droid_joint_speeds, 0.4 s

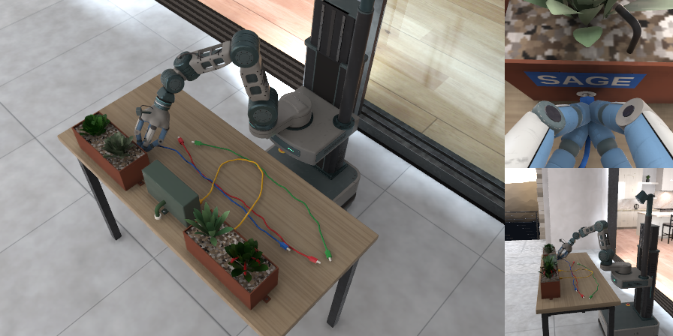R joints 6 41 6 116 -33 26 109, 636 -212 60, 64 3 -76, -51 -73 -46, 0, tips 0 -8 160, 11 0 160, 0 10 159, -12 0 159. Torso joints 362. Camera 1174 916 1415, -43 -45 -78, -72 70 -1

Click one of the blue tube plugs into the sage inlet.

[0.02, 0.04, -0.07, 0.09, -0.03, 0.02, -0.04, 1.00, 0.000, 0.004, -0.002, -0.009, 0.000, -0.004, 0.000, -0.008, -0.004, 0.007, 0.000, -0.003, 0.000]
